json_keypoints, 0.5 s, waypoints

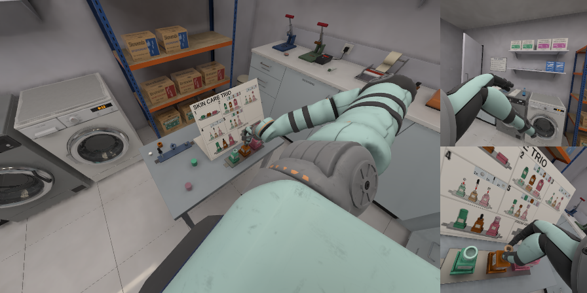R 261 -495 110, 12 12 -99, 71 -70 0, 6, tips 13 25 105, 13 51 105, 6 37 57. L 284 452 470, 65 -61 -46, -76 -51 -40, 81, tips 13 10 103, 18 -89 104, 3 -89 105. Base. Head -49 51. Camera 43 -57 657, 41 -47 -78, -75 -66 1
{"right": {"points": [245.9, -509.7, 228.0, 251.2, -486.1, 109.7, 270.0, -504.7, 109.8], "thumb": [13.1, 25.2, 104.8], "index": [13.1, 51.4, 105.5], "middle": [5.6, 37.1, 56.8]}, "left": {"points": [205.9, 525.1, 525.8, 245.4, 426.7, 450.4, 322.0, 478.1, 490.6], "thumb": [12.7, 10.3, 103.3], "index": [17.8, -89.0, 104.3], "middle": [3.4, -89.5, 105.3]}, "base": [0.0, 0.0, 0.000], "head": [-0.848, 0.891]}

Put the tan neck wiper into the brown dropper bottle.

{"right": {"points": [242.7, -518.1, 212.9, 249.2, -498.3, 94.3, 263.2, -512.5, 94.3], "thumb": [13.8, 31.4, 103.4], "index": [13.9, 45.7, 104.4], "middle": [5.6, 37.0, 56.6]}, "left": {"points": [205.8, 524.7, 526.1, 245.3, 426.4, 450.6, 321.9, 477.7, 490.8]}, "base": [0.0, 0.1, 0.000], "head": [-0.847, 0.891]}
